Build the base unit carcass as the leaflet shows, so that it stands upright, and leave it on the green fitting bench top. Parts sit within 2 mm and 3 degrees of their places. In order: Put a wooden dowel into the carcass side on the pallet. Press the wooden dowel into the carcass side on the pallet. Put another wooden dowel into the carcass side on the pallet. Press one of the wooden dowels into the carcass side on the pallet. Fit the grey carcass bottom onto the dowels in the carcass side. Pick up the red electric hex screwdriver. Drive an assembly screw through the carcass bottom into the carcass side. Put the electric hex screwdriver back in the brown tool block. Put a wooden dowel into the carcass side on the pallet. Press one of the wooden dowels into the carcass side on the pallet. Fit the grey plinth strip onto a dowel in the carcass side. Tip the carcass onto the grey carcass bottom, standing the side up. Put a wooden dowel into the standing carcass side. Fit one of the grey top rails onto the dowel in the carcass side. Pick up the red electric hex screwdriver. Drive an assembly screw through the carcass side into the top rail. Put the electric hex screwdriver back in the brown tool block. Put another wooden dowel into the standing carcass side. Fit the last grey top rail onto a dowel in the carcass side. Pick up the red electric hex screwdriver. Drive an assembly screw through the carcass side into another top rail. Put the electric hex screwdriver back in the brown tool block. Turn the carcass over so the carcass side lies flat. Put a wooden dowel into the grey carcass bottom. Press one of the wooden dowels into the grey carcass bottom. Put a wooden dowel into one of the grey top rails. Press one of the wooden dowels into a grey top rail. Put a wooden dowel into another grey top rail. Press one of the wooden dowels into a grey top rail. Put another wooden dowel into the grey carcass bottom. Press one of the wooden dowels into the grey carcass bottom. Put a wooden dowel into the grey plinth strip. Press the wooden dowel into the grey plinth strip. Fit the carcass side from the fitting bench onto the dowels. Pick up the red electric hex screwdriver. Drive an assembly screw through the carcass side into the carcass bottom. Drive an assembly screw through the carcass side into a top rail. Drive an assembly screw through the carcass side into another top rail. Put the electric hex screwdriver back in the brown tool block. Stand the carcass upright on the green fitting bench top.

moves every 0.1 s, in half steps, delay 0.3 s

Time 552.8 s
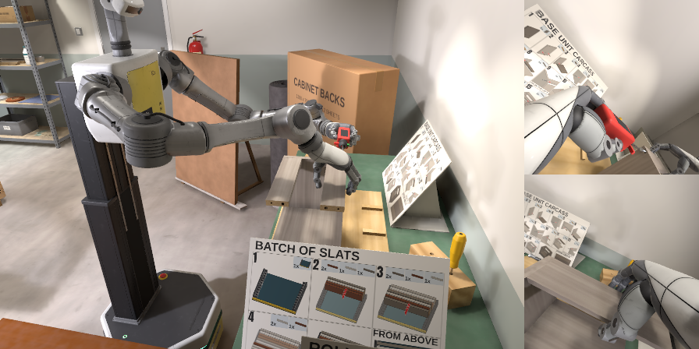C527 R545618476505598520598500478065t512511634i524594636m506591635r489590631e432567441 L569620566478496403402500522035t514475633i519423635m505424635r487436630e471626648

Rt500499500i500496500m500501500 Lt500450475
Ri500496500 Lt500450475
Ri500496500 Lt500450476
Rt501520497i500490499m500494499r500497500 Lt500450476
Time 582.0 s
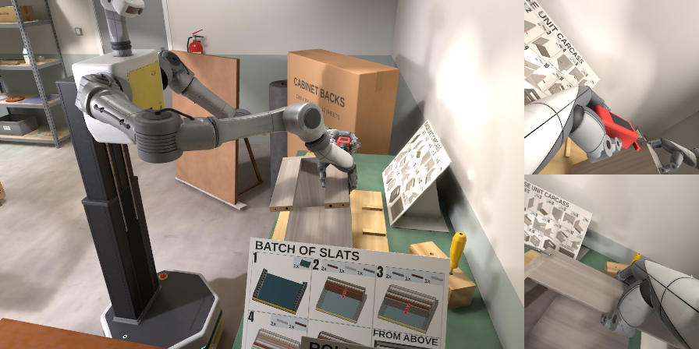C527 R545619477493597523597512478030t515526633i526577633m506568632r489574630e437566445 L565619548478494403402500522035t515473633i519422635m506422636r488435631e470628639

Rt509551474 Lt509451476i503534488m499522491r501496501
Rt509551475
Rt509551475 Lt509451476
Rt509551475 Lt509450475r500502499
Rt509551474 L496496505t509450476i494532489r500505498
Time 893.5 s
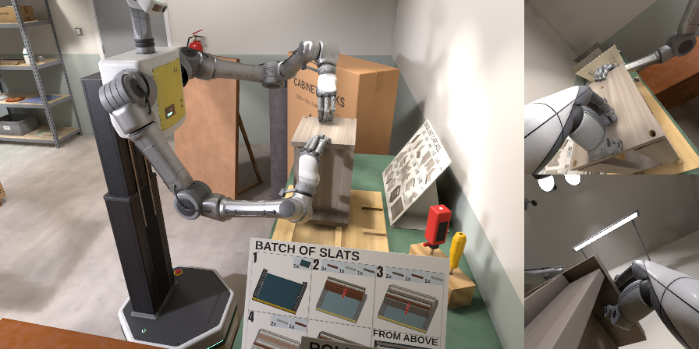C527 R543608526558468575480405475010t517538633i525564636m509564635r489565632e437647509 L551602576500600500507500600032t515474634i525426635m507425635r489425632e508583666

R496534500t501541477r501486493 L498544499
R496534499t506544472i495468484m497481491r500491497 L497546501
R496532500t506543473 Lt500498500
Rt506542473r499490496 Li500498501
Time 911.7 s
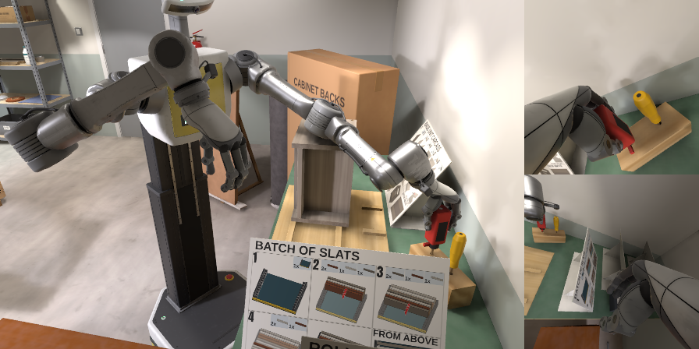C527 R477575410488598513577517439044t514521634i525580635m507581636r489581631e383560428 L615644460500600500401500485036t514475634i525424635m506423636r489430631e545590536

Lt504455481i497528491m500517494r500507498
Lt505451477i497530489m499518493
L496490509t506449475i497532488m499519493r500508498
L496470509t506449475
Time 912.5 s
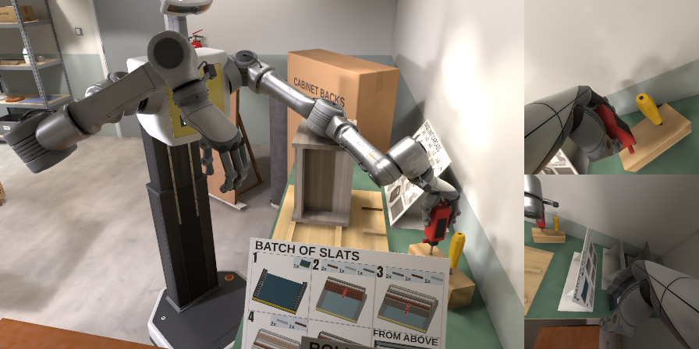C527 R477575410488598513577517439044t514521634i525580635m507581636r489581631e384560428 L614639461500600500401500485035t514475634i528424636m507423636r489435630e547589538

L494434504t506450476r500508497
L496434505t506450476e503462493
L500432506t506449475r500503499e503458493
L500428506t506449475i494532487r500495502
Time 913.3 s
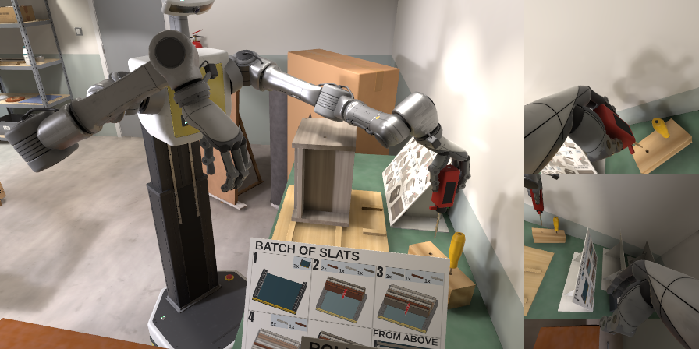C527 R477575410488598513577517439044t514521634i525580635m507581636r489581631e383560428 L614611461500600500401500485035t514475634i530425635m508423636r488431631e552576538

L498494506t506449475
Lt507449475r500499500
Lt507449475r500494502
Lt507449475
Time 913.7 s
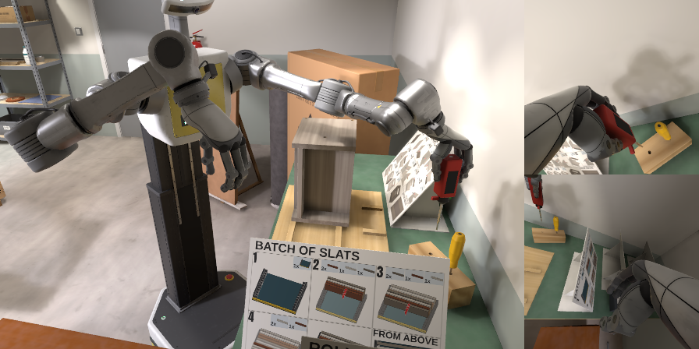C527 R477575410488598513577517439044t514521634i525580635m507581636r489581631e383560428 L614607460500600500401500485035t514475634i530425635m509423636r488437629e552574538

Lt507449475r501500500
L499498504t507449475r500503499
Lt508449475i492532487
Lt508449475
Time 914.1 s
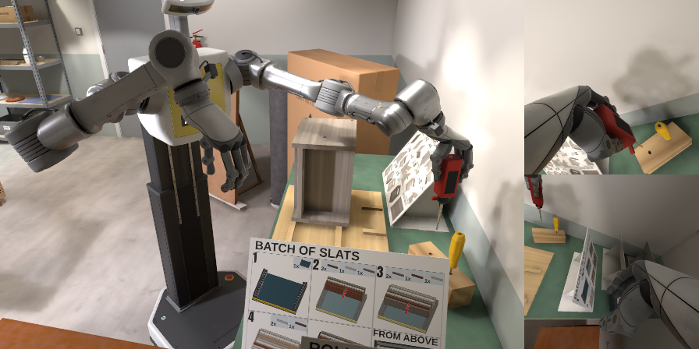C527 R477575410488598513577517439044t514521634i525580635m507581636r489581631e383560428 L614607461500600500401500485035t514475634i530425635m509423636r489432631e552574538

L498496506t508449475r500498501
Lt508449475i490532487
L497494507t509449475r500497501
L497484520500508500500t509449475
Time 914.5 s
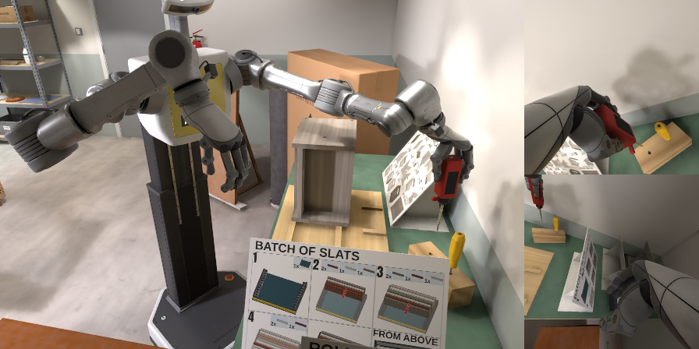C527 R477575410488598513577517439044t514521634i525580635m507581636r489581631e383560428 L614607460500600500401500485035t514475634i532426635m509423636r488434630e552574538

L495470535500518500500t510448475i487531487
L493460545497524501500t510448474r500502499
L491456550499526502500
L492462542500522500500
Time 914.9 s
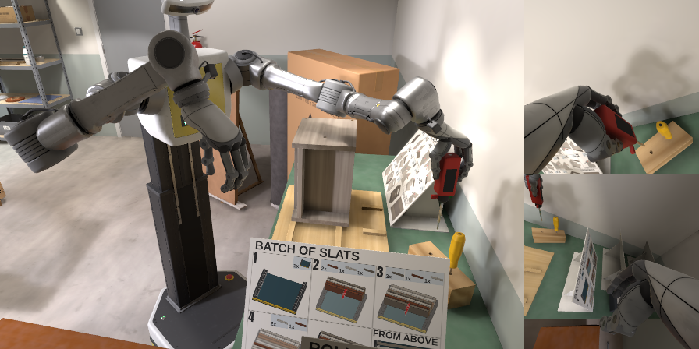C527 R477575410488598513577518439044t514521634i525580635m507581636r489581631e383560428 L614604463501600501400501492035t514476634i533427635m509423636r488432631e556576543

L494472528499516502500
L497484514501508503500i496533487r500502499
hold
Lt510449475i492533486
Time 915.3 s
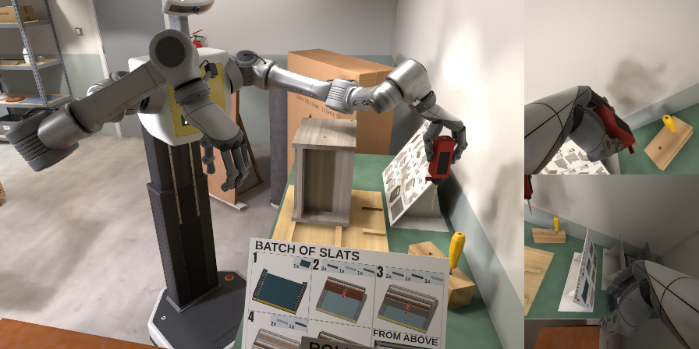C527 R477575410488598513577517439044t514521634i525580635m507581636r489581631e383560428 L612597472501600499400501508035t514475634i526425636m507423636r488433630e564578555

Lt511448474i486532485m497521492r500501500
hold
hold
Lt512448474i497532487m499519492r500497501
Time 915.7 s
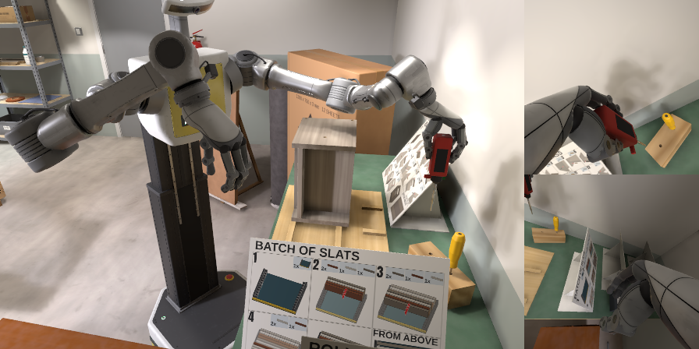C527 R477575410488598513577518439044t514521634i525580635m507581636r489581631e383560428 L612596472500600500400500509035t514476634i534428635m509423636r488435630e564577555

L499494502i500531488r501495502
hold
hold
Lt511449475i499532488r500498500
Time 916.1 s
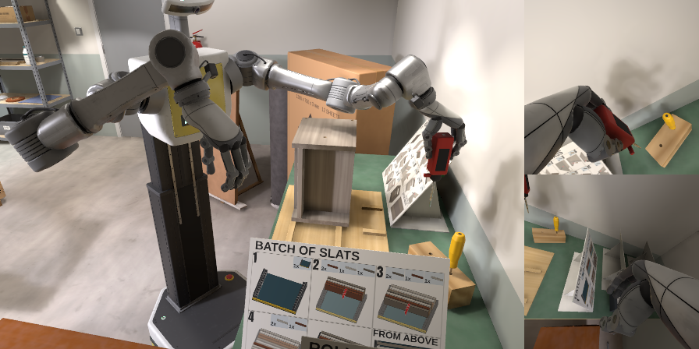C527 R477575410488598513577517439044t514521634i525580635m507581636r489581631e383560428 L613596472500600500400500509035t514475634i518424635m505424635r488436630e564577555

Li497532487r500501499
L498496506r500503499 B499500502
Lr500504499 B497499511
Li504531489r501501500 B494498524
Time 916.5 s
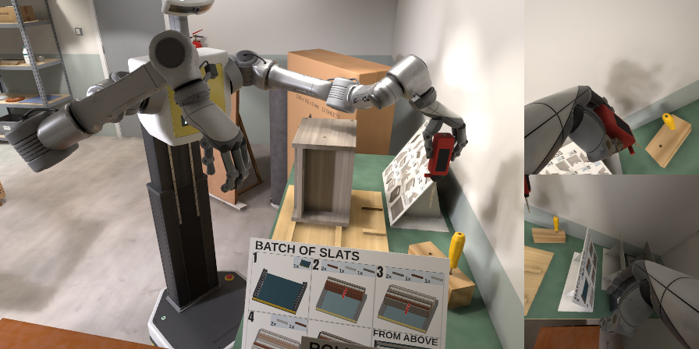C527 R477575410488598513577517439044t514521634i525580635m507581636r489581631e383560428 L613596472500600500400500509035t514475634i524425635m507423635r489433630e564577555

Lt510449475r501498501 B491497536
B489496547
Lt509449475i497532487 B486495557
B484495565
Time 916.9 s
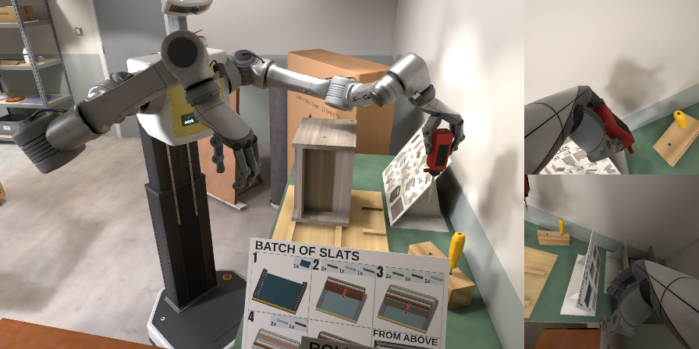C527 R486575415487598513581518444044t514521634i525580635m507581636r489581631e391560427 L617596486500600501400500502035t514475634i525425635m506423635r489434630e563577566

B483494571
B482494574
Lt509449475 B482494575
Lt509449475 B483494572
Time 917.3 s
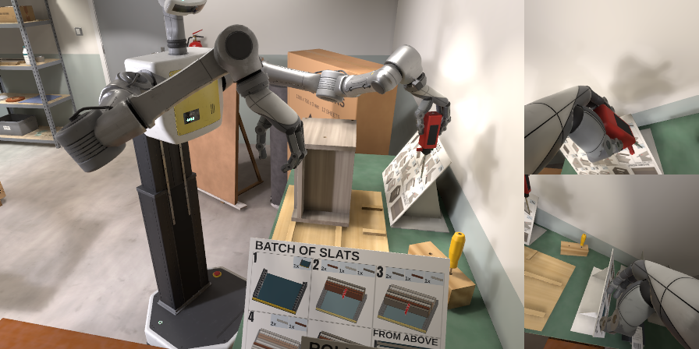C527 R510575434485598510590518461044t514521634i525580635m507581636r489581631e415560427 L625596529500600500402500482035t514475634i526425635m507423635r489433631e556577597

Lt509449475 B483494568
Lt509449475 B485495561
Lt509449475i496532487 B487496553
Lt509449475 B490497541
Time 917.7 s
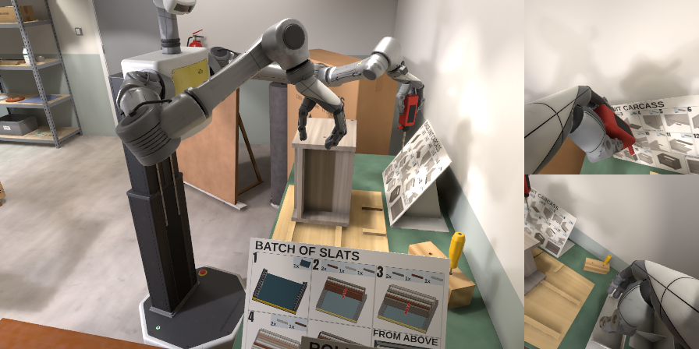C527 R533575461483598506597518482044t514521634i525580635m507581636r489581631e442560433 L624596579500600500408500461035t514475634i526425635m507423635r489433631e542577629

Lt509449475 B493498529
Lt509449475 B496498517
Lt509449475
Lt509449475
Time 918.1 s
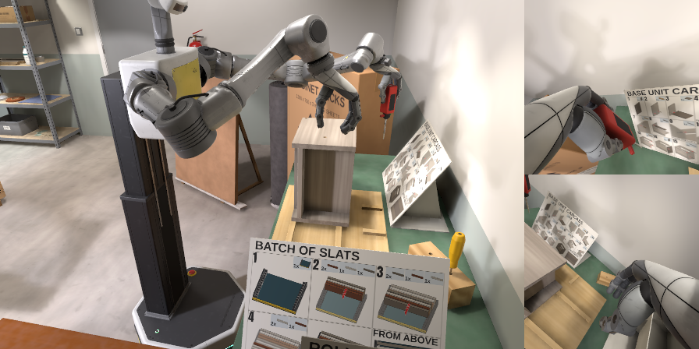C527 R543575479483598504598518495044t514521634i525580635m507581636r489581631e457560439 L618596608500600500414500450035t514475634i524425635m507423635r489433631e530577647

Lt509449475
Lt509449475
Lt509449475
Lt509449475
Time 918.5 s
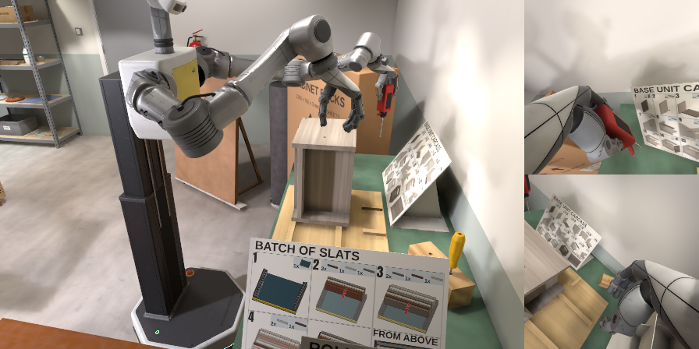C527 R544575479483598504598518496044t514521634i525580635m507581636r489581631e458560439 L618596609500600500414500449035t514475634i524425635m507423635r489433631e529577648

Lt509449475
Lt508449475
Lt508449475
Lt508449475
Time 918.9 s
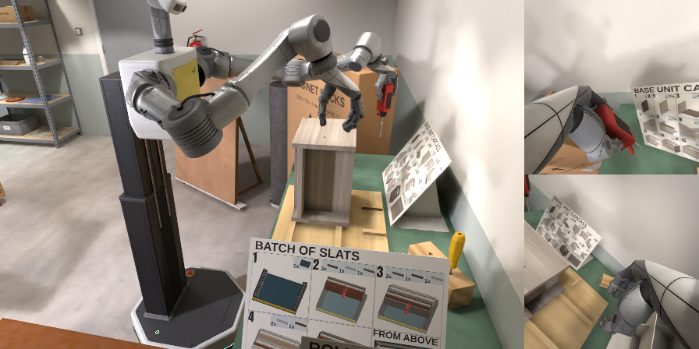C527 R544575480483598504598517496044t514521634i525580635m507581636r489581631e458560439 L617596609500600500414500449035t514475634i524425635m507423635r489433631e529577648

L490498509500506500500t508449475
L477506521500516500500t508449475r500501500
L465514536500528500500t508449475
L453518548498538499500t508449475r500500499
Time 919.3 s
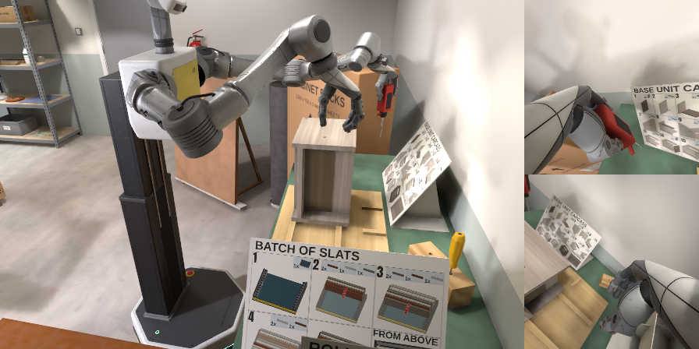C527 R544575480483598504598517496044t514521634i525580635m507581636r489581631e458560439 L617596610500600501413500450035t514475634i524425635m507423635r489433631e529578650

L449522555497544501500t508449475r500498500
L446524556499546502500t508449475r500499500
L445522554499546502500t508449475r500505499
L446522552499546502500t508449476
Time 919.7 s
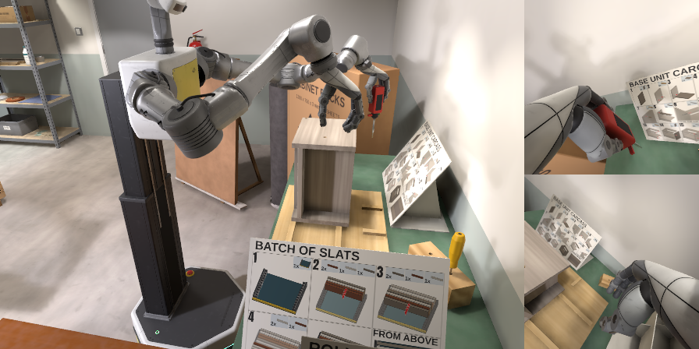C527 R544575480483598504598517496044t514521634i525580635m507581636r489581631e457560439 L608601619501600500403501475035t514475634i524425635m507423635r488433630e522586668

L445522554499546502500t508449475r500502499e447508587
L445522554499546502500t507449475r500494502e442504585
L445522554497546501500t507449475r500493502e440502578
L447522554497546501500t507449475r500497501
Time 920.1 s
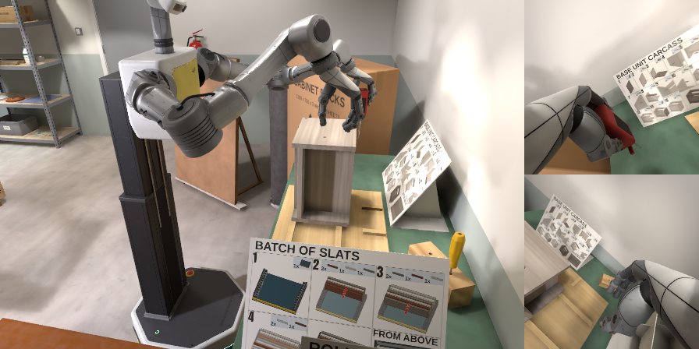C527 R544575480483598504598517496044t514521634i525580635m507581636r489581631e458561439 L597607630500600501400500510035t514475634i524425635m506423635r488436630e511590689

L447522554499546502500t507449476r500503499
L446522552499546502500t507449476r500505498
L446522550499544502500t507449476
L450520547499542502500t507449475r500499500
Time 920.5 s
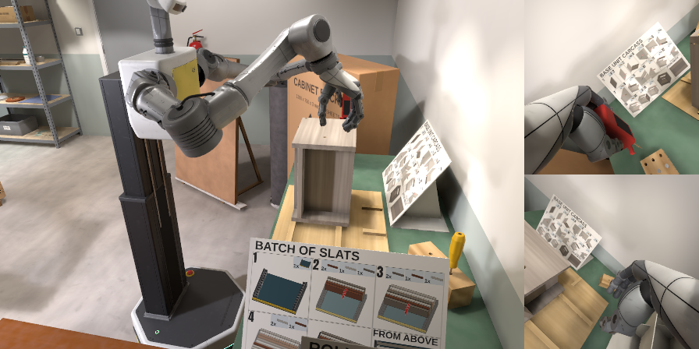C527 R544575480483598504598517496044t514521634i525580635m507581636r489581631e458561439 L585612642500600500410500543035t514475634i524425635m506423635r488432631e497590706

L458516542499534502500t507449475
L469510531499524502500t507449475r500499501
L480506518500516500500t507449475r500502500
Lt507449475r500501500
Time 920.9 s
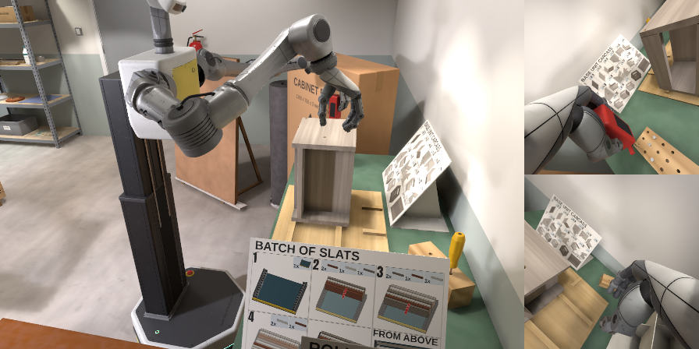C527 R544575480483598504598517496044t514521634i525580635m507581636r489581631e458561439 L575617652500600500427500569035t514475634i524425635m506423635r488434630e485587716

Lt506449475r500497501
L498494499499500502500t506449475r500495501
Lt506449475r500497501
Lt506449476r500502499
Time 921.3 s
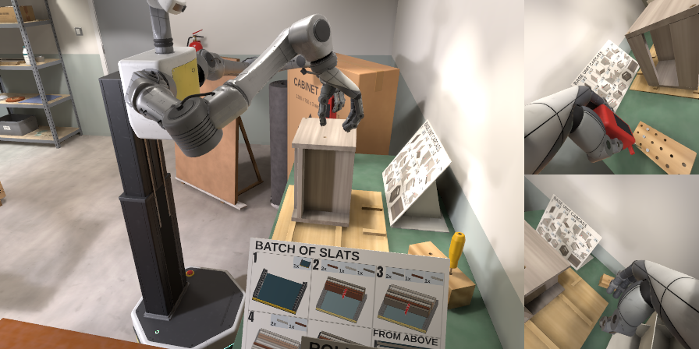C527 R544575480483598504598517496044t514521634i525580635m507581636r489581631e458561440 L573619654500600500432500574035t514475634i524425635m506423635r488434631e483586718

L494504498t506449476r500506498
L493522497501500498500t506449476r500504498
L493532497t506449476r500502500
L494532498t506449476r500498501
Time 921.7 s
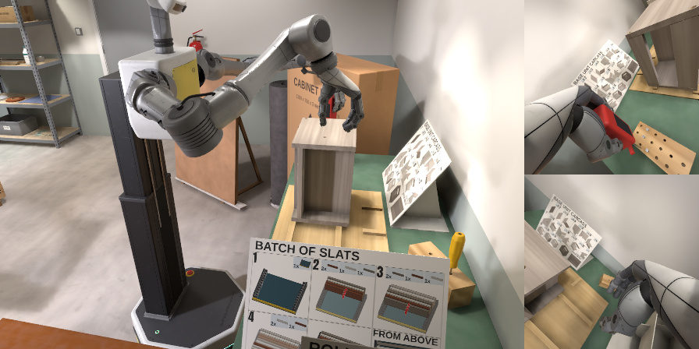C527 R544575480483598504598517496044t514521634i525580635m507581636r489581631e458561440 L573619654500600500432500574035t514475634i524425635m506423635r488433630e483586718

L496526500t506449476
L496518500t506449476r500496501
L496512499t506449476r500498500
Lt505449476r501500500
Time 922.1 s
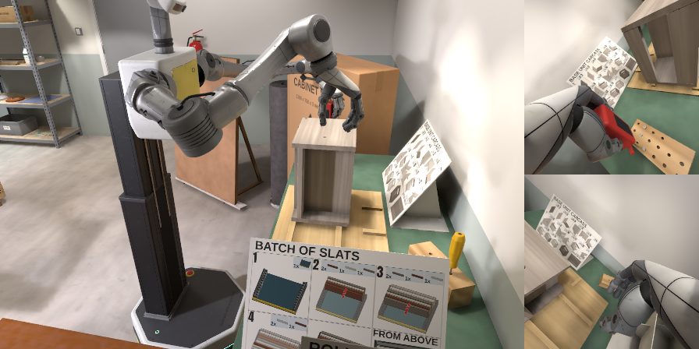C527 R544575480483598504598517496044t514521634i525580635m507581636r489581631e458561440 L572627654500600500432500574035t514475634i524425635m506423635r488434631e481590718

Lt505449476i498532488r501504499
Lt505449476r500505499
Lt505449476r500501499
Lt505449476r500495501
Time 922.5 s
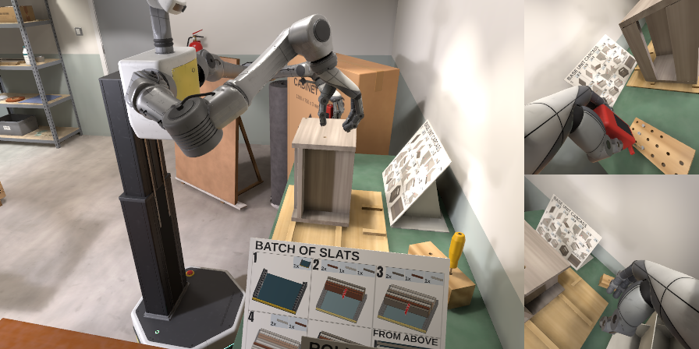C527 R544575480483598504598517496044t514521634i525580635m507581636r489581631e458561440 L572629654500600500432500574035t514475634i525425635m507423635r489433631e481591717

Lt505449476
L499496497t506449476r500502500
Lt506449476r500507498
L497496497t506449476r500506498
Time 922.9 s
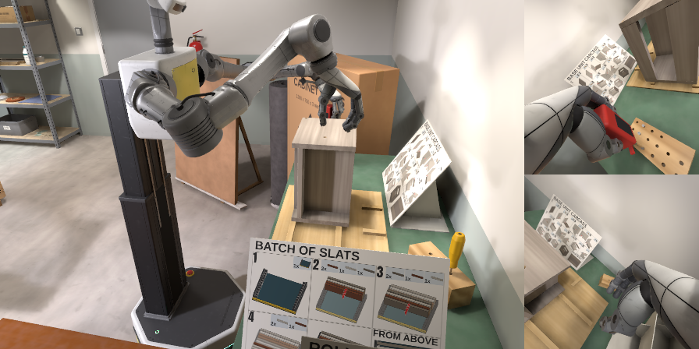C527 R544575480483598504598517496044t514521634i525580635m507581636r489581631e458561440 L572629654500600500432500574035t514476634i529426635m508423635r489431631e481591717

Lt506449475i492531487r500496501
Lt506449475r500493502
Lt506449476r500495502
L501498503t506450476i500532488r500501500
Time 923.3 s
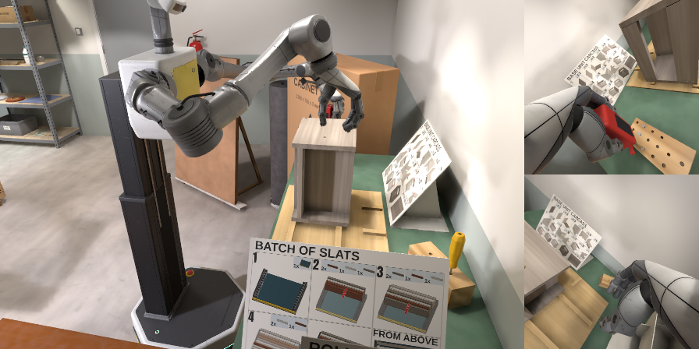C527 R544575480483598504598517496044t514521634i525580635m507581636r489581631e458561440 L572629654500600500432500574035t514475634i527425635m508423635r489436629e481591717

L505500504t506450476
L502502501t506450476r500498500
L498502499t506450476r500497501
L497502501t505450476r500499500
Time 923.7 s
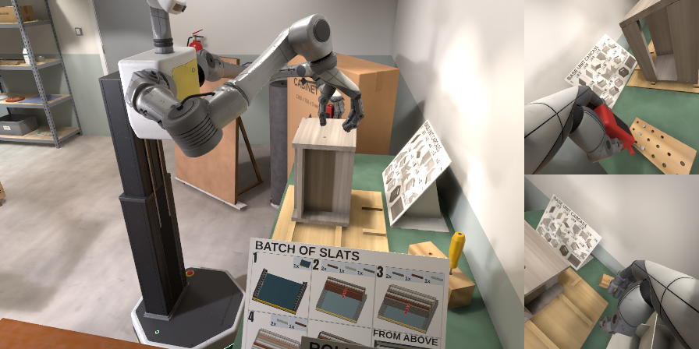C527 R544575480483598504598517496044t514521634i525580635m507581636r489581631e458561440 L573630654500600500433500574035t514475634i522424635m506424635r489435630e481592717

L497500501t505450476r500502499
L496500499t505450476
Lt505450476m500519493
L496498499t505450476r500502500
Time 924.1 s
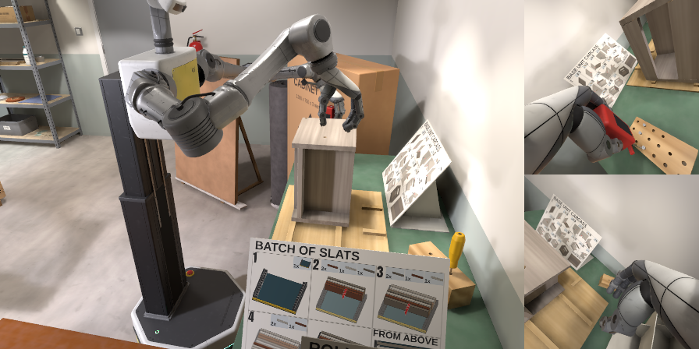C527 R544575480483598504598517496044t514521634i525580635m507581636r489581631e458561440 L573631654500600500433500574035t514475634i522424635m506423635r488434630e481592717

L498500499t504450476
L498500499t504450476r500501500
L496500499t504450476r500496501
L496500499t504450476
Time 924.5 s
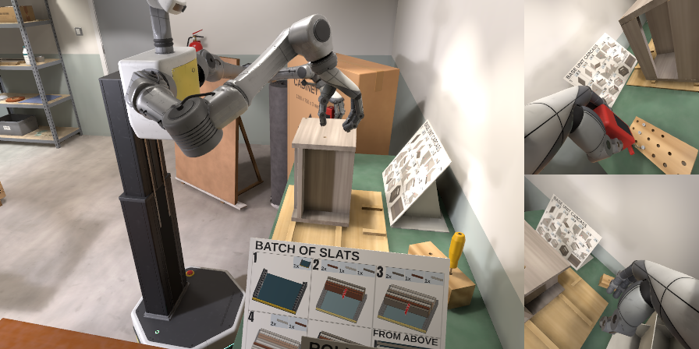C527 R544575480483598504598517496044t514521634i525580635m507581636r489581631e458561440 L573632654500600500432500574035t514475634i522424635m506423635r488435630e481593717

L496502499t504450476r501499500
Lt504450477r501503499
L497504501t503450477r500505499
Lt503450476r500503499
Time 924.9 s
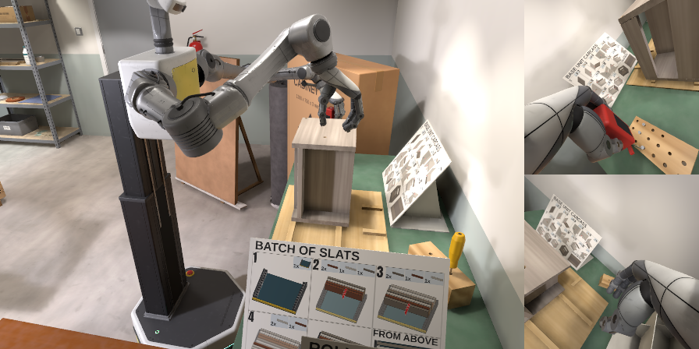C527 R544575480483598504598517496044t514521634i525580635m507581636r489581631e458561440 L573632654501600500432500574035t514475634i522424635m506423635r488433630e481593716

Lt503450476r500499500
Lt503450476r500496501
L496504499t503450476r500499500
L496502499500500500500t503450477r500503499
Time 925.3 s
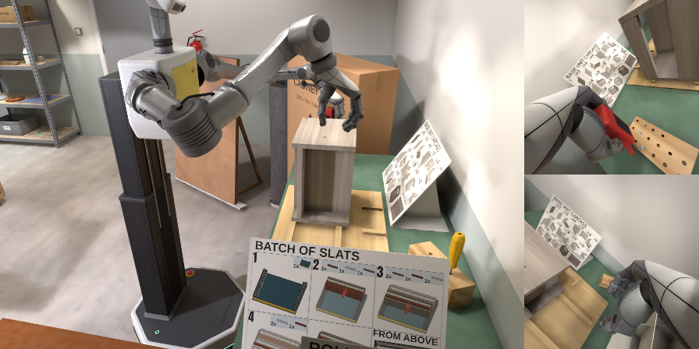C527 R544575480483598504598517496044t514521634i525580635m507581636r489581631e458561440 L573632654501600500432500574035t514475634i522424635m506423635r488435630e481593716

L496500500t502450477r500504499
L497498501t502450477r500503499
L497498501t502450476r500499500
Lt502450476r500497501
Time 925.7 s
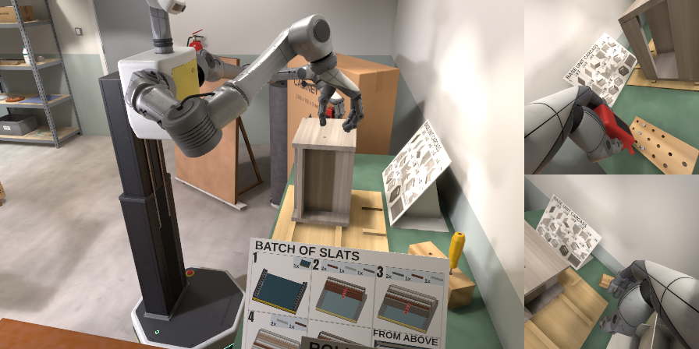C527 R544575480483598504598517496044t514521634i525580635m507581636r489581631e458561440 L573632654501600500432501574035t514475634i522424635m506424635r488435630e481593716

Lt502450477r500499500
Lt502450477r501502499
Lt501450477
Lt501450477r500503499
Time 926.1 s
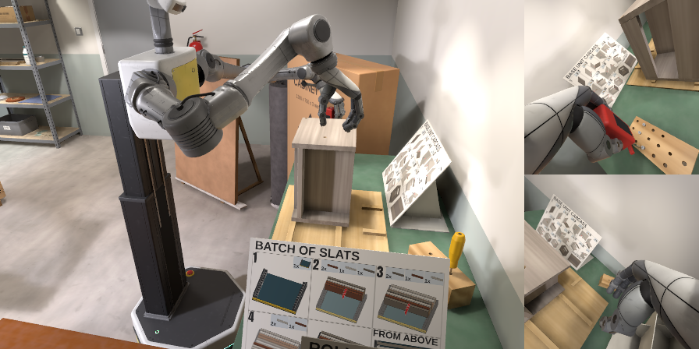C527 R544575480483598504598517496044t514521634i525580635m507581636r489581631e458561440 L573632654501600500432501574035t514475634i522424635m506423635r488434630e481593717

L498496499t501450477
L498492499t501450476r500502500
L496488499t501450476r500499500
L496486499t501450477r500498501
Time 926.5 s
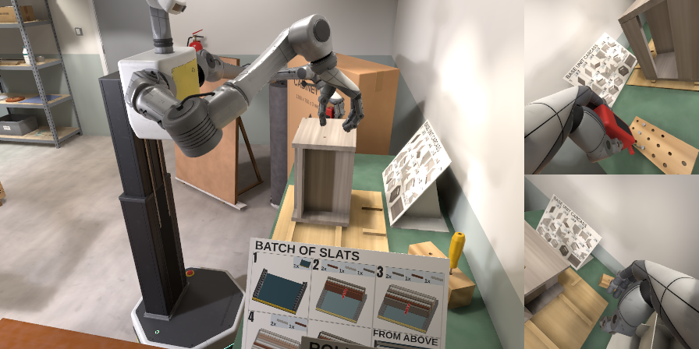C527 R544575480483598504598517496044t514521634i525580635m507581636r489581631e458561440 L573632654501600500432500574035t514475634i522424635m506424635r488436629e481593717

L496488499t500450477r500498501
Lt500450477r500501500
L496494499499500502500t500450477r501500500
L494496498497500503500t500450477r500498500
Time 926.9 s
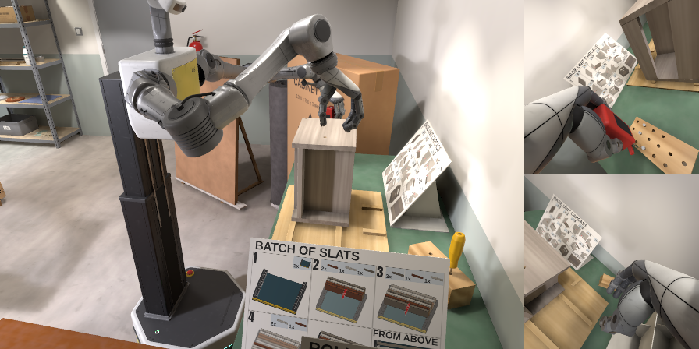C527 R544575480483598504598517496044t514521634i525580635m507581636r489581631e458561440 L573631654501600500432500574035t514475634i522424635m506423635r488435630e481592717

Lt500450477
Lt499450477r500500499
Lt499450477r500504499
Lt499450477
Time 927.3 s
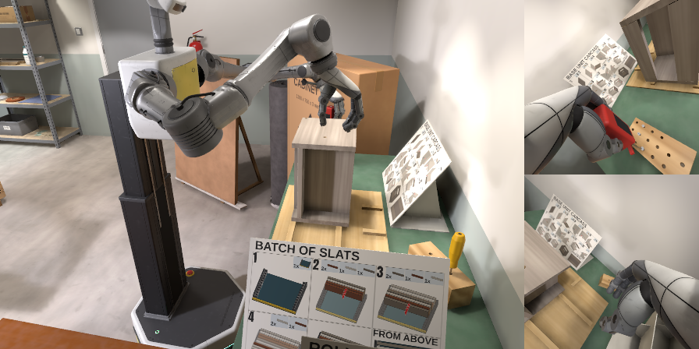C527 R544575480483598504598517496044t514521634i525580635m507581636r489581631e458561440 L573631654499600498432501574035t514475634i522424635m506423635r488434630e481592717

Lt499450477
Lt499450476r500497501
L494496500t499450476r500495501
L494498500t498450477
L494500498t498450477r500501499
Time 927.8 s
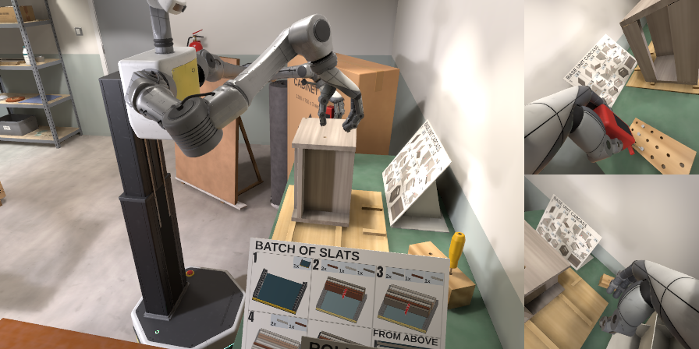C527 R544575480483598504598517496044t514521634i525580635m507581636r489581631e458561440 L573631654499600498432501574035t514475634i522424635m506423635r488436630e481592717

Lt498450477i500531488r501507498
L496498499t498450477
Lt498450476r500503499
Lt498450476i496529489r500492503
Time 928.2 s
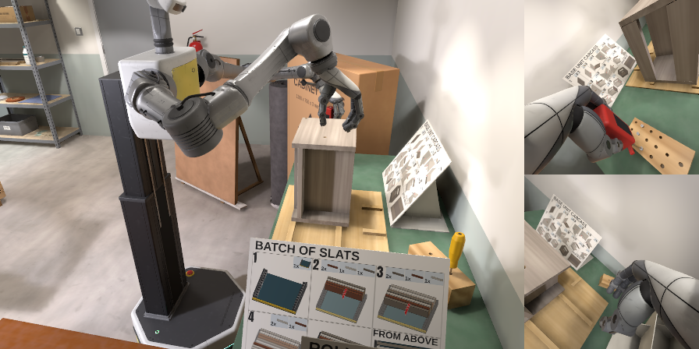C527 R544575480483598504598517496044t514521634i525580635m507581636r489581631e458561440 L572631654499600498432501574035t514475634i524424635m506423635r488435629e481593717

Lt498450477
L498494499t498450477r500494502
L498492499503500499500t498450477i494528490r500502499
L498494499503500497500t498450477r500505498
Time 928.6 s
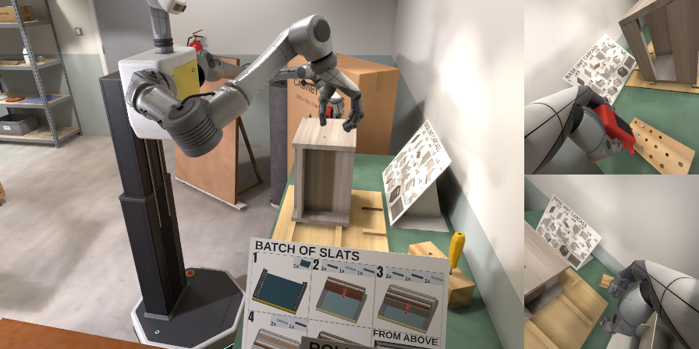C527 R544575480483598504598517496044t514521634i525580635m507581636r489581631e458561440 L572632654499600498432501574035t514475634i528425635m508423636r489432631e481593717

L498496499501500496500t498450476i495529489
L498498499501500496500t498451477r500502500
Lt498451477r500499501
Lt498451477r500497501
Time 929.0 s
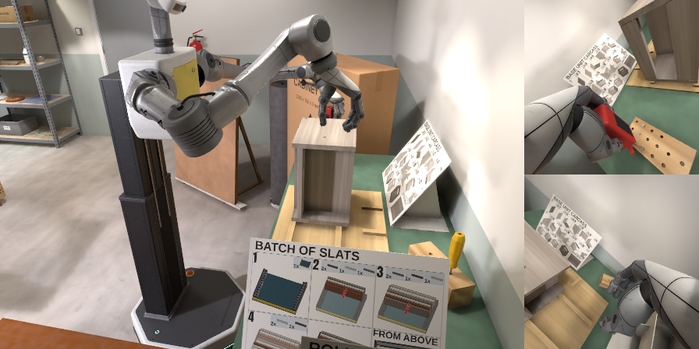C527 R544575480483598504598517496044t514521634i525580635m507581636r489581631e458561440 L573631654501600500432501574035t514475634i525424636m507423636r489435630e481593717

Lt498451477r500495501
Lt498451477
Lt498451477r500502499
Lt498451477r500507498
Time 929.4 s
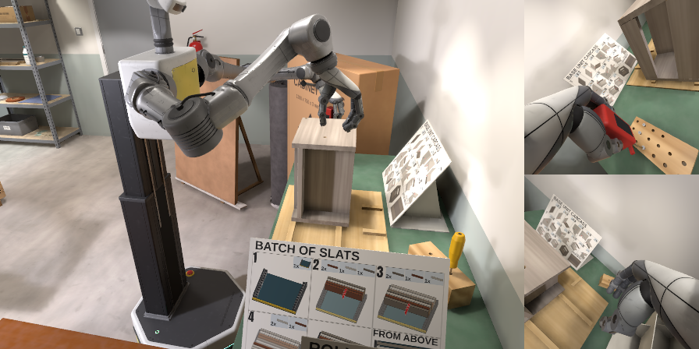C527 R544575480483598504598517496044t514521634i525580635m507581636r489581631e458561440 L573632654502600500432501574035t514475634i526425636m507423636r489433631e481593717

L496496499t498451477
L495496496t498451477r500501500
Lt498451477r500493502
Lt498451477
